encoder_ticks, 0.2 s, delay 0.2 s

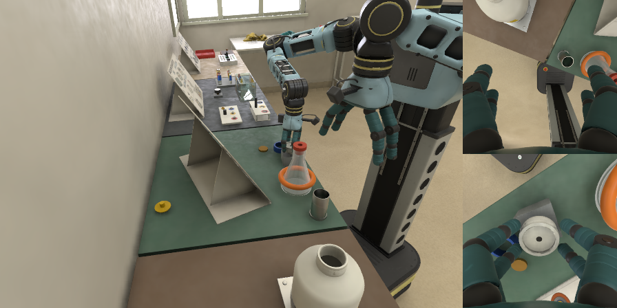R joints 66 60 -92 129 66 -80 32, 341 -188 77, 0 0 -100, 78 63 0, 47, tips 19 -31 131, 19 32 131, -19 32 131, -19 -32 131. L joints 92 38 -71 88 -89 111 -40, 508 187 334, 0 0 -100, 0 -100 0, 112, tips 19 66 131, 19 -66 131, -19 -66 131, -19 66 131. Torso joints 720. Base. Camera 931 478 613, -38 -75 -54, -88 48 -6
2802,2736,999,3516,2801,1140,2411,47,19,-31,131,19,32,131,-19,32,131,-19,-32,131,3100,2486,1243,3046,1037,3309,1591,112,19,66,131,19,-66,131,-19,-66,131,-19,66,131,720,0,0,2048

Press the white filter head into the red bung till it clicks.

2803,2736,999,3516,2801,1140,2411,19,19,-14,127,19,7,124,-19,7,124,-19,-7,124,3100,2485,1243,3046,1037,3309,1590,112,19,66,131,19,-66,131,-19,-66,131,-19,66,131,720,0,0,2048
